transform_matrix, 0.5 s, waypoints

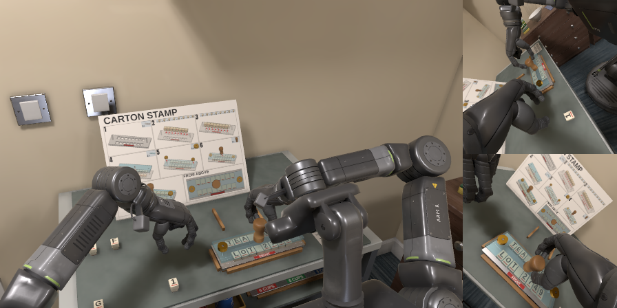R 449 -20 99, 1 0 -100, 97 23 1, 35, tips 13 21 124, 24 71 125, 5 71 125, -10 42 56, -22 42 51. L 437 202 110, 0 0 -100, -8 100 0, 33, tips 15 -23 124, 24 -71 126, 7 -71 126, -10 -41 65, -21 -39 59. Base. Camera -158 330 723, 78 -34 -52, -38 -93 4
right matrix: -0.228 0.974 0.008 0.449 0.974 0.228 0.002 -0.020 0.001 0.009 -1.000 0.099; gripper: 0.035; thumb: 0.013 0.021 0.124; index: 0.024 0.071 0.125; middle: 0.005 0.071 0.125; ring: -0.010 0.042 0.056; little: -0.022 0.042 0.051
left matrix: -0.997 -0.077 0.001 0.437 -0.077 0.997 -0.001 0.202 -0.001 -0.001 -1.000 0.110; gripper: 0.033; thumb: 0.015 -0.023 0.124; index: 0.024 -0.071 0.126; middle: 0.007 -0.071 0.126; ring: -0.010 -0.041 0.065; little: -0.021 -0.039 0.059
base: 0.000 0.000 0.000

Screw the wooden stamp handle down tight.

right matrix: -0.962 0.271 -0.001 0.449 0.271 0.962 0.012 -0.021 0.004 0.011 -1.000 0.098; thumb: 0.014 0.021 0.124; index: 0.024 0.072 0.125; middle: 0.006 0.071 0.125; ring: -0.010 0.041 0.062; little: -0.021 0.040 0.058
left matrix: -0.997 -0.077 0.001 0.437 -0.077 0.997 0.000 0.202 -0.001 0.000 -1.000 0.110
base: -0.001 0.000 0.000
